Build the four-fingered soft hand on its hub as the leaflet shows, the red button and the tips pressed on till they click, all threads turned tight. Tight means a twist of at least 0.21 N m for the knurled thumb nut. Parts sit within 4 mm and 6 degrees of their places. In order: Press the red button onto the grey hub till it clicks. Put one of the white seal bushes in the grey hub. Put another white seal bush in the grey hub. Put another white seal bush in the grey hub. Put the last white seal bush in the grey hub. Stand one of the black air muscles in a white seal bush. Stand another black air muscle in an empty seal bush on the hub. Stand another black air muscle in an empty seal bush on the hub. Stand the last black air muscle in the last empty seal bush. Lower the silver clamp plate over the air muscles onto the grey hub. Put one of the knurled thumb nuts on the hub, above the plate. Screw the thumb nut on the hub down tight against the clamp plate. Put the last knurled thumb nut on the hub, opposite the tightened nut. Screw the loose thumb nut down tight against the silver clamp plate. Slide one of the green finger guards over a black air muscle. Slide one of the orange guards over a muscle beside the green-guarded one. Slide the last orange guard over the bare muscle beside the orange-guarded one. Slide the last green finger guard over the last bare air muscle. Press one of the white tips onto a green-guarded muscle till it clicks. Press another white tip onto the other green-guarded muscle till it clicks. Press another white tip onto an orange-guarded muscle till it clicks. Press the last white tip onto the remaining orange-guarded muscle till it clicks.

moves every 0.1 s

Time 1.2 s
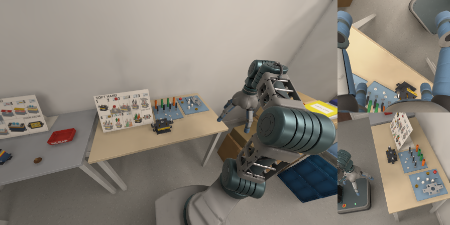C542 R591608360500600499402500482160t500407658i593500658m500593658r407500658e571552292

hold
hold
hold
B503500495
B508500483
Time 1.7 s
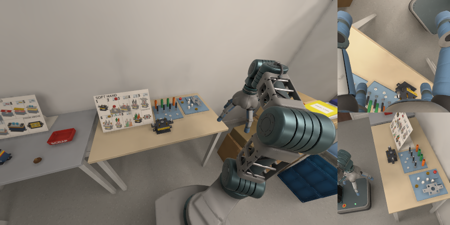C542 R591608361500600500402500482160t500407658i593500658m500593658r407500658e571552292

B514500468
R501500500 B520499455
R501500500 B525499444
B529498437
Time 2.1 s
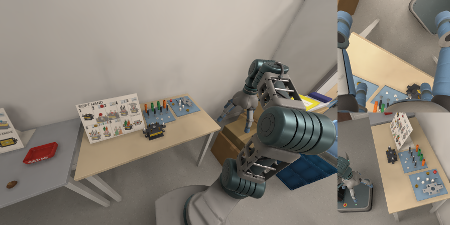C542 R591608360500600500402500482160t500407658i593500658m500593658r407500658e571552293

R501500500 B532498431
R501500500 B534498429
B534498429
B533498430
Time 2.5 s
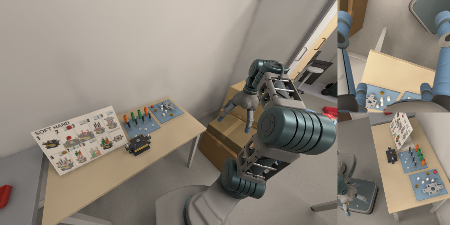C542 R592608360500600499402500482160t500407658i593500658m500593658r407500658e571552292

B530498435
B526498444
B522499455
B516499467
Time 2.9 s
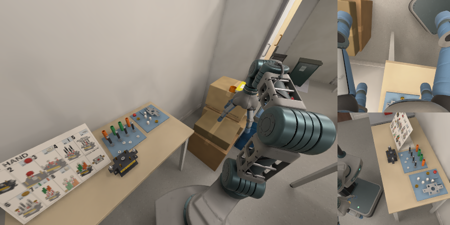C542 R592608360500600499402500482160t500407658i593500658m500593658r407500658e571552292

R499500500 B510499480
hold
R499499500 B504500508
B508500521
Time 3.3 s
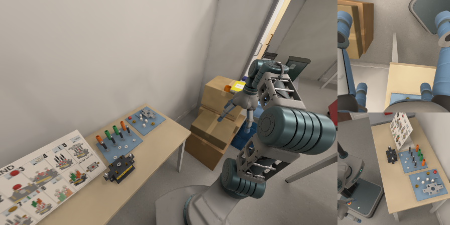C542 R591608360500600500402500482160t500407658i593500658m500593658r407500658e570552293

B514500534
R498501502 B519500546
B524501557
B528501566
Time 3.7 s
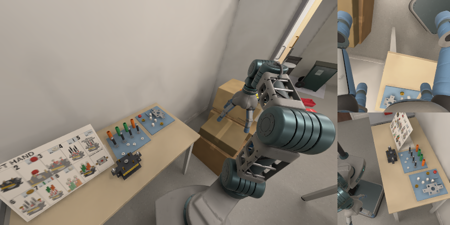C542 R591608361500600500402500482160t500407658i593500658m500593658r407500658e570552292

B530502571
B531502575
R499499500 B532502576
B532502574
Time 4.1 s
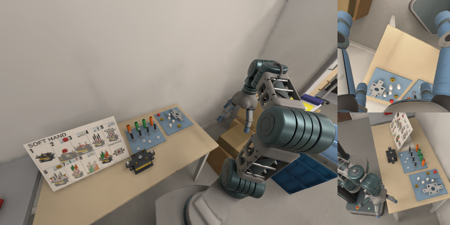C542 R591608361500600500402500482160t500407658i593500658m500593658r407500658e570552292

B530502571
B527502564
B524501555
R501500499 B519501544
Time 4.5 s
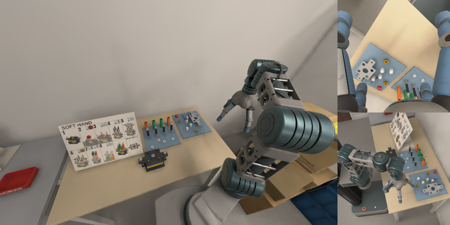C542 R591608361500600499402500482160t500407658i593500658m500593658r407500658e571552292

B514501532
B509501519
hold
R501500499
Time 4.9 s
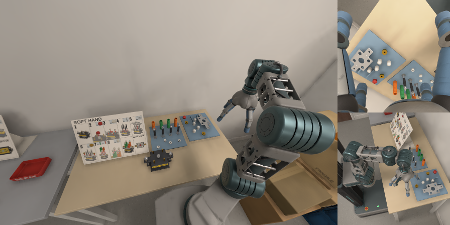C542 R591608360500600499402500482160t500407658i593500658m500593658r407500658e571552292

hold
hold
hold
hold
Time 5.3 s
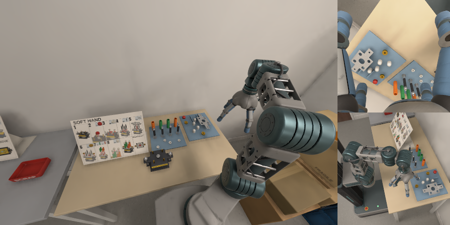C542 R591608360500600499402500482160t500407658i593500658m500593658r407500658e571552292

R497500504t500502500i498500500m500498500r502500500 B500500500
R493501510500499500500t500512500i488500500m500488500r512500500
R486507519500498500500
R480515527500497500500t500511500i489500500m500489500r511500500
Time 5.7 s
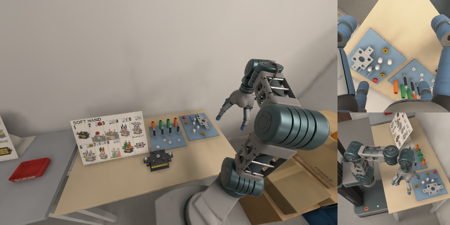C542 R588609365500600499402500481149t500416658i584500658m500584658r416500658e570552296

R476522532500497500500t500511499i490500499m500490499r510500499
R475525534500497500500t500511500i489500500m500489500r511500500
R475526534501497500500t500511500i489500500m500489500r511500500
R475526534501496500500t500512500i489500500m500489500r511500500
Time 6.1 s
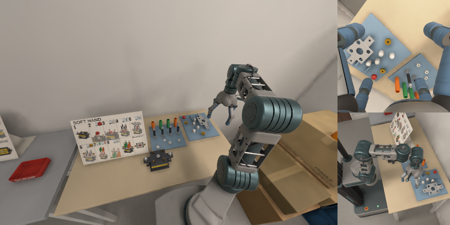C542 R578619379500600499403500476124t500429658i572500658m500572658r428500658e568553308

R474527535501496500500t500512500i489500500m500489500r511500500
R474528536501496500500t500511500i489500500m500489500r511500500
R474529536501497500500t500512500i489500500m500489500r511500500
R474529536501497500500t500512500i489500500m500489500r511500500
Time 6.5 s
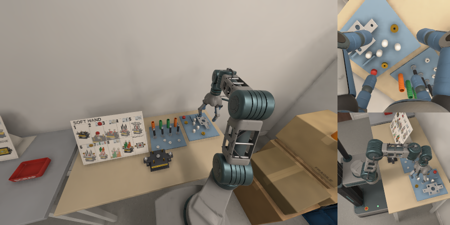C542 R567631393500600499404500471097t500443658i560500658m500560658r440500658e563557322

R473529537501496500500t500512500i488500500m500488500r512500500
R473530537501496500500t500512500i488500500m500488500r512500500
R473530537501497500500t500511500i488500500m500488500r512500500
R474530537501497500500t500506500i488500500m500488500r512500500
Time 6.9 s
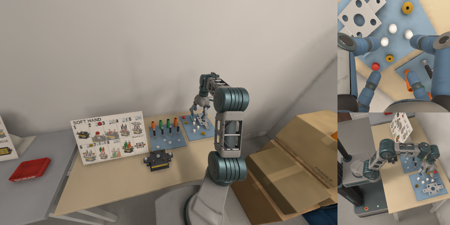C542 R555644409500600499406500466069t500458658i547500658m500547658r453500658e557565339

R473530537501496500500t500504500i494500500m500494500r506500500
R473530537502496500500i494500500m500494500r506500500
R474530536502497500500t500507499i492500498m500492498r508500498
R475530535501497500500t500501500i498500500m500498500r502500500
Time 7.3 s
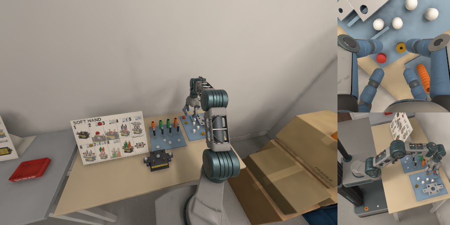C542 R545656422500600499408500461058t500462658i539500658m500539658r461500658e549577354

R477530533501497500500
R480528528501497500500t500497500
R487522519i501500500m500501500r499500500
R494514511
